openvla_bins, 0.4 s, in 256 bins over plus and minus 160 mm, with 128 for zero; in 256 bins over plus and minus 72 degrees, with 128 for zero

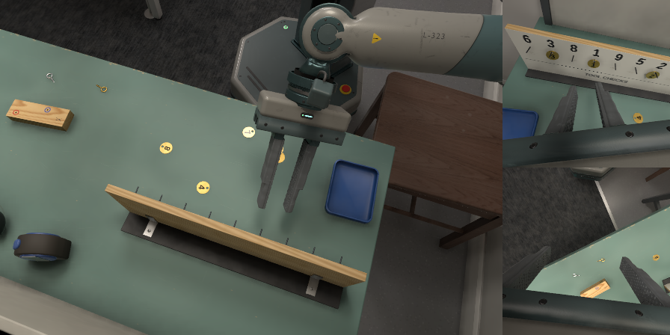R -290 -351 579, -1 39 92, 58 75 -31, 128. L 40 54 558, -23 89 39, -97 -17 -19, 33. Camera 620, 1 -39 -92

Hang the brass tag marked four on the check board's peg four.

128 128 128 128 128 128 255 73 113 152 173 95 88 66
